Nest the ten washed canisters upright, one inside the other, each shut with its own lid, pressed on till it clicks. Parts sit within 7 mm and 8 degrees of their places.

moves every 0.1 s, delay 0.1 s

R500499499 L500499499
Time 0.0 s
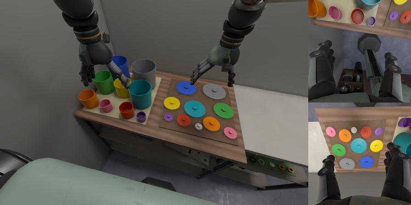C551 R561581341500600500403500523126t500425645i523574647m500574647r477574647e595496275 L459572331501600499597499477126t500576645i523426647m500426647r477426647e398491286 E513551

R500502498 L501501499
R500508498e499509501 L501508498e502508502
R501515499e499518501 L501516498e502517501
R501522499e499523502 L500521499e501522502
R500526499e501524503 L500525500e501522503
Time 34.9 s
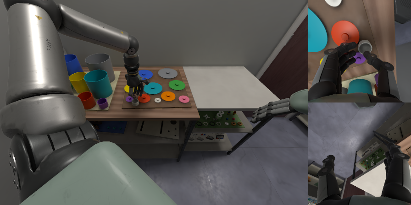C545 R606583300500600499424501565126t500425645i523574647m500574647r477574647e606498226 L473623387500600499456499410018t500519645i523484646m500483647r477484646e428513339 E540545

Lt500503501i500495502m500497501r500495502
Lt500516505i500482504m500484504r500481504
Lt500532505i500451502m500463504r500451503
Lt500547501i500432490m500451500r500432490
Lt500542497i500440484m500458496r500441484
Lt500529495
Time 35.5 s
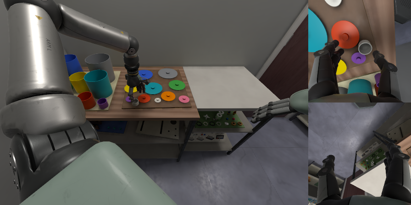C545 R606583300500600500424500565126t500425645i523574647m500574647r477574647e606498226 L473623387500600499456499410105t500559650i523420644m500437650r477420644e428513339 E540545

Lt500517495
Lt500510497i500488491r500488491
Lt500505498r500490493
L500499498501501500500t500499499m500503500
L501498499501503500500t500493500m500507500
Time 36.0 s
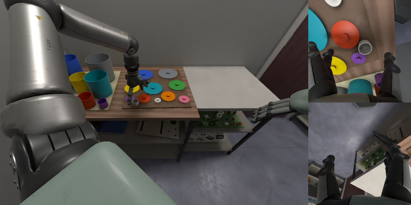C545 R606583300500600500424500565126t500425645i523574647m500574647r477574647e606498226 L473623387500600499456499410126t500575645i523399631m500426647r477398630e428513339 E540545

L503498499500505500500t500491500i500499499m500509500
L505499499500508500500t500490499m500510499
L507499499500512500500t500491499m500510499
L509498499500515500500t500492499m500511499
L510498499500516500500t500494500m500511500e517493502
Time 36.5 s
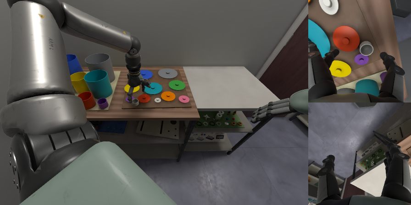C545 R606583300500600500424501565126t500425645i523574647m500574647r477574647e606498226 L476623387499600499442499419103t500562645i523399631m500441646r477398630e430512339 E540545

L510498499500517500500t500494500m500511500e517493502
L511498499500518500500t500493500m500511499
L511498500500518500500t500492500m500511494
L510498500500518500500t500492499m500512489
L510498499500518500500t500491500m500511486e507503504
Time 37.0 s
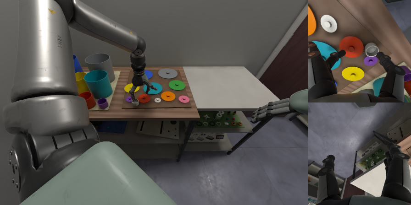C545 R606583300500600500424501565126t500425645i523574647m500574647r477574647e606498226 L482623387499600499418499442077t500553645i523399631m500459643r477398630e437508340 E540545

L511498499501518500500t500491497m500510490e506505505
L510499500500517500500t500491493m500510494e508503504
L510499499500517500500t500491490m500510498e508504505
L511498499500518500500t500491488m500506500e507504504
L511498499500518500500t500491489m500505500e508503504
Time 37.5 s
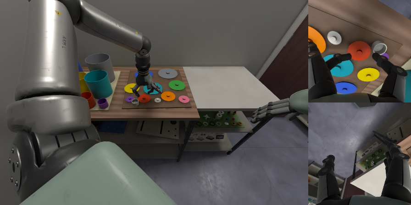C545 R606583300500600500424501565126t500425645i523574647m500574647r477574647e606498226 L488623387499600500404499473047t500539638i523399631m500475631r477398630e440510341 E540545

L511498499500518500500t500490493m500503500e508504504
L510498500500517500500t500492497e508504504
L509499500500517500500t500493500e509504504
L511498499500518500500t500494501e508504504
L511498499500518500500t500497500m500502499e508504504
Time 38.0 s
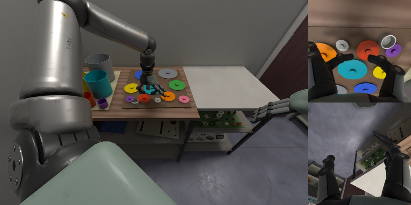C545 R606583300500600500424500565126t500425645i523574647m500574647r477574647e606498226 L493623388499600500400499507031t500527629i523399631m500479631r477398630e444511343 E540545

L511498499501518500500t500496498i500501500m500506497r500501501
L510498499501518500500t500498500i500498498m500501500r500499499
L510498499500517500500t500499500i500498498m500502500e510503503
L511499500500517500500t500499501i500497498m500497502e508506504
L510499500500518500500i500496496r500498498e509505504
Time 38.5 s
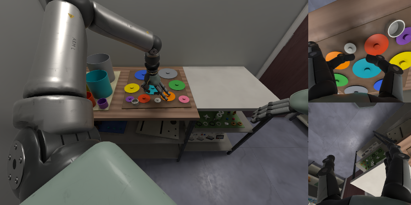C545 R606583300500600500424500565126t500425645i523574647m500574647r477574647e606498226 L499622388499600501409499540024t500523629i523401632m500482630r477399631e448512344 E540545

L510498500500518500500t500499500i500497497e509505504
L510498499500517500500m500499500e509504503
L511498499500517500500e511501502
L510498499500516500500e511501502
L508499499500513500500e507505503
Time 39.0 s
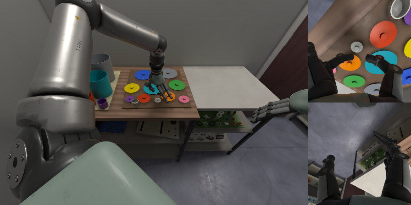C545 R606583300500600500424501565126t500425645i523574647m500574647r477574647e606498226 L505622388500600501427499568026t500523629i523397629m500480631r477399631e451513345 E540545

L505499499500509500500e504506503
L503498499501506500500e504503502
hold
L500499499500501500500
hold
